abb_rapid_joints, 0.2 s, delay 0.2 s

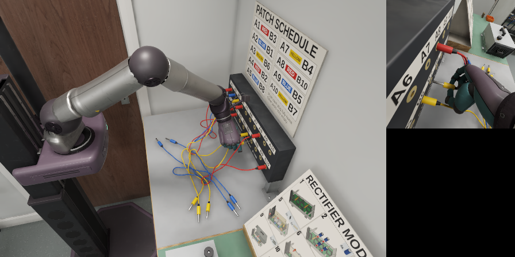R joints 16 59 35 83 101 -61 -21, 661 -37 110, 37 10 -92, -11 -98 -15, 2, tips 17 34 106, 19 57 108, 7 45 62, -10 43 55, -22 42 51. Torso joints 804. Base. Camera 346 -642 836, 15 71 -69, 98 -22 -1
MoveAbsJ [16.1,59.4,34.6,82.9,101.1,-61.2,-21.1], vmax, fine, tool0;
g_MoveTo 1.9;
Set_thumb [16.5,34.4,105.9];
Set_index [19.1,57.3,108.2];
Set_middle [6.5,45.4,62.4];
Set_ring [-9.8,42.8,55.5];
Set_little [-22.0,41.8,50.8];
Set_torso [804.2];
Set_base [0.0,0.0,0.0];

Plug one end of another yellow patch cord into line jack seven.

MoveAbsJ [15.5,60.7,34.9,79.7,102.4,-62.7,-23.4], vmax, fine, tool0;
g_MoveTo 0.3;
Set_thumb [18.3,42.1,102.3];
Set_index [19.8,49.4,104.2];
Set_middle [6.5,44.9,62.5];
Set_ring [-10.7,42.5,55.7];
Set_little [-21.6,41.7,51.0];
Set_base [0.1,0.0,0.0];
